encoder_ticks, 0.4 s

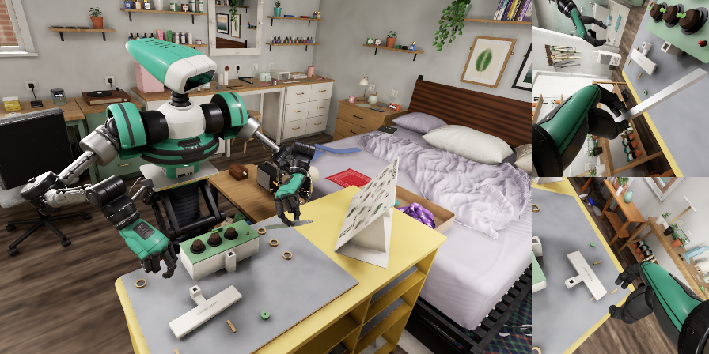R joints 50 59 -28 103 73 -76 -2, 535 -284 1013, -1 0 -100, 87 50 -1, 42, tips 15 18 124, 24 75 126, 6 75 125, -10 40 66, -21 39 60. L joints 55 32 -31 98 67 -76 -63, 590 104 1036, 57 0 -82, 1 100 1, 9, tips 15 -35 124, 24 -59 126, 6 -59 125, -10 -43 56, -22 -42 51. Torso joints 268. Base. Camera 1116 -424 1583, -69 54 -48, 59 80 6
2613,2723,1726,3218,2881,1178,2023,42,15,18,124,24,75,126,6,75,125,-10,40,66,-21,39,60,2678,2407,1693,3159,2810,1187,1329,9,15,-35,124,24,-59,126,6,-59,125,-10,-43,56,-22,-42,51,268,0,0,2048

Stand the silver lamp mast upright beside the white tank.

2613,2724,1726,3219,2881,1178,2024,42,15,18,124,24,75,126,6,74,125,-10,40,65,-21,39,60,2611,2440,1691,3361,2676,1286,1384,0,17,-49,119,23,-52,123,6,-52,122,-10,-43,56,-21,-42,50,268,0,0,2048
